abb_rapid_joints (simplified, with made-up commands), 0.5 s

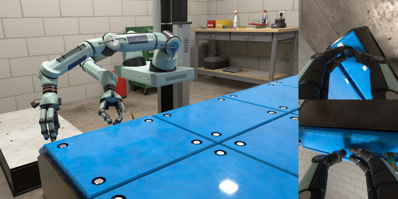R joints -2 104 60 82 46 -39 138, 573 415 37, 36 75 -56, -93 29 -22, 6, tips 0 -16 177, 15 11 175, -15 14 178. L joints -5 84 -49 32 -18 62 42, 862 414 47, 22 49 -84, -50 -69 -53, 17, tips 0 20 177, 15 -19 178, -15 -19 178. Torso joints 302. Camera 1140 1493 483, -56 -78 -28, -80 59 -3
T_ROB_R: MoveAbsJ [-2.5,104.0,59.6,81.9,45.9,-38.8,138.5], v10, fine, tool0;
T_ROB_R: g_MoveTo 6.2;
T_ROB_R: Set_thumb [0.0,-16.3,176.6];
T_ROB_R: Set_index [15.2,11.0,175.1];
T_ROB_R: Set_middle [-15.2,14.0,177.7];
T_ROB_L: MoveAbsJ [-5.3,84.5,-49.3,32.0,-17.8,62.0,42.3], v10, fine, tool0;
T_ROB_L: g_MoveTo 16.5;
T_ROB_L: Set_thumb [0.0,20.2,176.7];
T_ROB_L: Set_index [15.2,-18.7,178.3];
T_ROB_L: Set_middle [-15.2,-19.0,178.1];
Set_torso [302.2];

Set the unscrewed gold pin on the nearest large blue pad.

T_ROB_R: MoveAbsJ [-2.9,105.6,59.5,80.3,45.0,-37.5,138.2], v20, fine, tool0;
T_ROB_R: g_MoveTo 27.7;
T_ROB_R: Set_thumb [0.0,-16.4,176.2];
T_ROB_R: Set_index [15.2,53.4,185.0];
T_ROB_R: Set_middle [-15.2,14.3,177.8];
T_ROB_L: MoveAbsJ [-3.5,83.3,-42.2,31.0,-26.4,63.1,-5.1], v60, fine, tool0;
T_ROB_L: g_MoveTo 16.9;
T_ROB_L: Set_thumb [0.0,20.1,176.7];
T_ROB_L: Set_index [15.2,-18.6,178.3];
T_ROB_L: Set_middle [-15.2,-19.5,177.9];
Set_torso [301.3];
